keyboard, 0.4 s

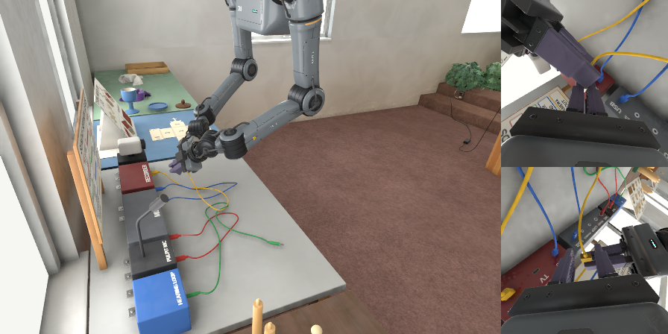R -239 584 1025, -20 38 -91, 63 -66 -41, 38. L -259 569 1000, -69 63 36, 24 66 -71, 10. Base. Camera 699, 1 49 87, 100 -2 0

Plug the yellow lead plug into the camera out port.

R> x38 L> z15
